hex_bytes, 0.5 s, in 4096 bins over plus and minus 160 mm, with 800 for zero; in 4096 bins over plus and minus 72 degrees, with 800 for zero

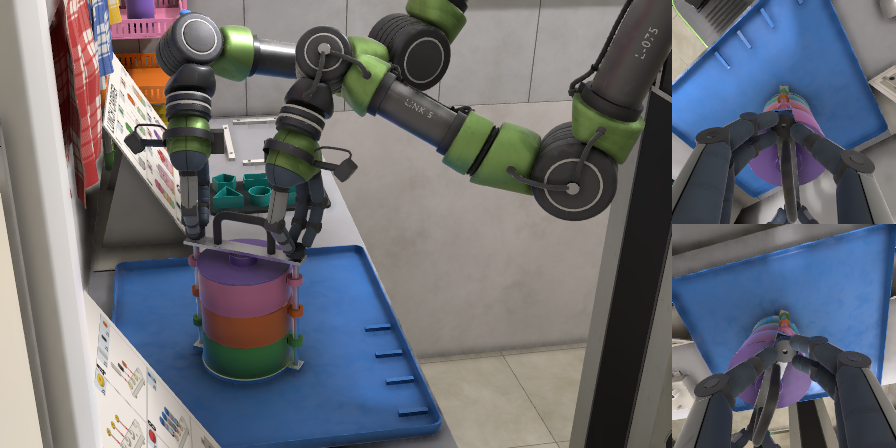R -185 548 1089, 0 100 1, -6 -1 100, 12, tips 0 -15 145, 12 14 147, -12 15 147. L -45 547 1040, 0 100 0, -50 0 -86, 12, tips 0 15 145, 12 -14 146, -12 -14 147. Base. Camera 761, 1 45 89, 100 -2 0

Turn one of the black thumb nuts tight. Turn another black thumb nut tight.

7FF7F17778027FF992E758008008008008008008007F2802803809778807805991E73800800800800800800800800800800800800
